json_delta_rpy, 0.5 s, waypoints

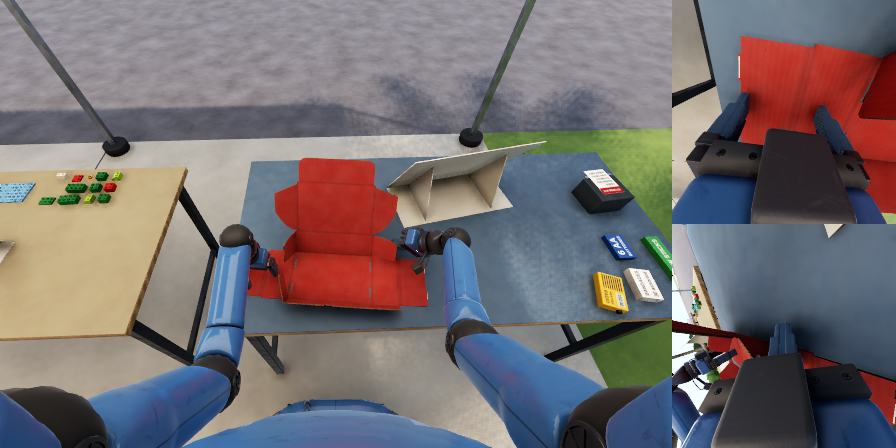R 619 -176 807, 37 65 -66, -4 -70 -71, 0. L 534 238 796, 14 -1 -99, -8 -100 0, 93. Base. Head 0 54. Camera 100 -2 1634, 59 0 -81, 0 -100 0

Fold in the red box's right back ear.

{"right": {"position": {"x": -44.9, "y": 35.9, "z": 15.4}, "rotation": {"roll": -5.4, "pitch": -4.9, "yaw": -4.3}}, "left": {"position": {"x": 0.1, "y": 0.0, "z": -8.6}, "rotation": {"roll": 0.1, "pitch": 0.1, "yaw": 0.0}}, "base": {"forward": -0.1, "left": 0.0, "turn_left": 0.0}, "head": {"pan": 0.1, "tilt": 0.0}}
